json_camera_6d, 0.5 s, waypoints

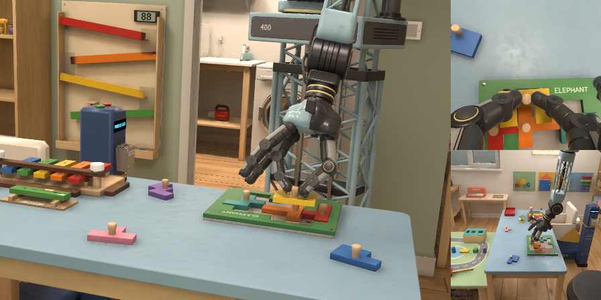R 142 68 1139, -28 94 -22, -93 -20 30, 11, tips 0 -17 176, 30 100 174, 0 17 178, -30 102 173. Camera 388, 6 -98 -21
{"arm": {"position": [0.142, 0.068, 1.139], "rotation": [-0.241, -0.288, -0.927, -0.931, -0.202, 0.305], "gripper": 0.011, "thumb": [0.000, -0.017, 0.176], "index": [0.030, 0.100, 0.174], "middle": [0.000, 0.017, 0.178], "ring": [-0.030, 0.102, 0.173]}}

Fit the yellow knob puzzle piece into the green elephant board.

{"arm": {"position": [0.140, 0.072, 1.139], "rotation": [-0.257, -0.296, -0.920, -0.920, -0.216, 0.327], "gripper": 0.000, "thumb": [0.000, -0.015, 0.175], "index": [0.030, 0.107, 0.170], "middle": [0.000, 0.013, 0.177], "ring": [-0.030, 0.107, 0.170]}}
